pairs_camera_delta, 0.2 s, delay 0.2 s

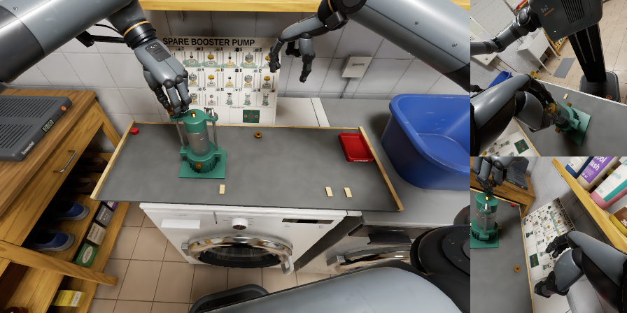R 139 -223 521, 1 62 78, -74 -53 43, 67, tips 16 5 124, 27 88 125, 6 89 125, -13 41 67. L -152 -120 483, 0 63 78, -82 -45 36, 18, tips 18 -30 123, 25 -66 125, 6 -63 124, -14 -42 57. Base. Head -12 52. Camera 546, 0 -62 -78

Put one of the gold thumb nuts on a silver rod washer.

R: position x=-1 y=+0 z=+0 grip=+1 thumb thumb_x=+0 thumb_y=-1 thumb_z=+0 index index_x=+0 index_y=+0 index_z=+0 middle middle_x=+0 middle_y=+0 middle_z=+0 ring ring_x=+0 ring_y=+0 ring_z=+0 | L: position x=-1 y=+1 z=+1 rotation rx=-0.1 ry=-0.2 rz=+0.1 grip=+7 thumb thumb_x=+0 thumb_y=+3 thumb_z=+0 index index_x=+0 index_y=-3 index_z=+0 middle middle_x=+0 middle_y=-3 middle_z=+0 ring ring_x=+0 ring_y=+0 ring_z=+0 | base forward=+0 left=+0 turn_left=+0.0
